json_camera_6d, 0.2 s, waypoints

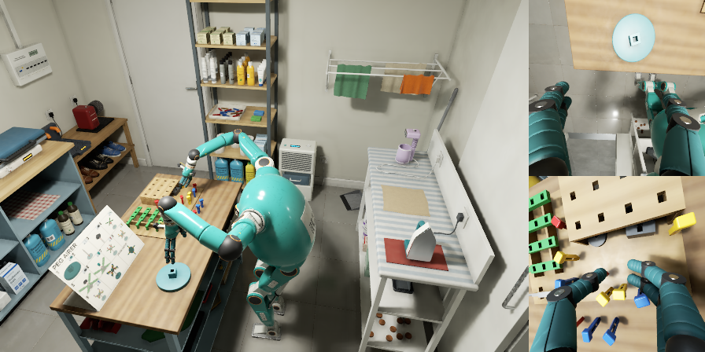R -513 62 2115, -40 80 44, 32 -33 89, 28, tips 0 -23 145, 12 23 147, -12 22 147. L -370 303 1430, 1 81 58, 20 -57 80, 126, tips 0 75 145, 12 -74 147, -12 -74 147. Base. Camera 2201, -2 -81 -58
{"right": {"position": [-0.513, 0.062, 2.115], "rotation": [-0.861, -0.494, 0.124, 0.318, -0.332, 0.888], "gripper": 0.028, "thumb": [0.000, -0.023, 0.145], "index": [0.012, 0.023, 0.147], "middle": [-0.012, 0.022, 0.147]}, "left": {"position": [-0.370, 0.303, 1.430], "rotation": [-0.979, -0.106, 0.172, 0.202, -0.571, 0.796], "gripper": 0.126, "thumb": [0.000, 0.075, 0.145], "index": [0.012, -0.074, 0.147], "middle": [-0.012, -0.074, 0.147]}, "base": [0.000, 0.000, 0.000]}

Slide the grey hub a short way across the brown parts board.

{"right": {"position": [-0.531, 0.057, 2.132], "rotation": [-0.640, -0.662, 0.391, 0.574, -0.073, 0.816], "gripper": 0.052, "thumb": [0.000, -0.035, 0.145], "index": [0.012, 0.034, 0.147], "middle": [-0.012, 0.034, 0.147]}, "left": {"position": [-0.369, 0.303, 1.430], "rotation": [-0.979, -0.104, 0.173, 0.201, -0.571, 0.796], "gripper": 0.126, "thumb": [0.000, 0.075, 0.145], "index": [0.012, -0.074, 0.147], "middle": [-0.012, -0.074, 0.147]}, "base": [0.000, 0.000, 0.000]}
